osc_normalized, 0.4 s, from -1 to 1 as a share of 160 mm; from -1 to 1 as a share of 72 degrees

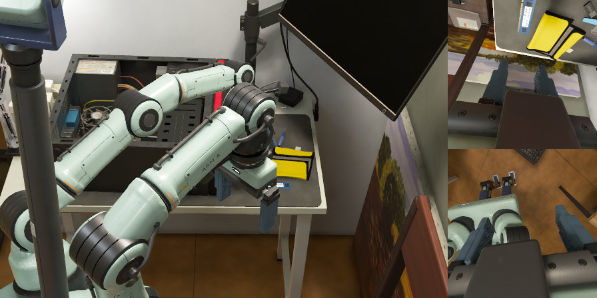R 185 -241 505, 0 0 -100, 0 -100 0, 94. L 640 93 182, 28 -29 -92, 71 71 0, 41. Camera -447 -811 1411, 53 52 -67, 71 -71 1

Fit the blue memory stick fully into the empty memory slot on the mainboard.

[0.000, 0.000, 0.000, 0.000, 0.000, 0.000, -1.00, 0.026, -0.017, -0.420, 0.001, -0.002, 0.002, 0.13]
